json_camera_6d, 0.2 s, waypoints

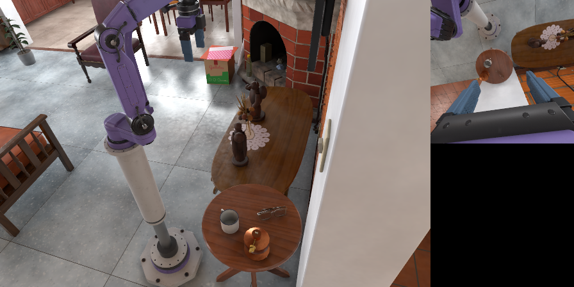R -68 -309 991, 10 74 67, 32 -66 68, 94. Camera 1720, -10 -74 -67
{"arm": {"position": [-0.068, -0.309, 0.991], "rotation": [-0.942, -0.147, 0.300, 0.320, -0.658, 0.682], "gripper": 0.094}}

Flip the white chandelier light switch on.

{"arm": {"position": [-0.068, -0.309, 0.991], "rotation": [-0.942, -0.147, 0.300, 0.320, -0.658, 0.682], "gripper": 0.094}}
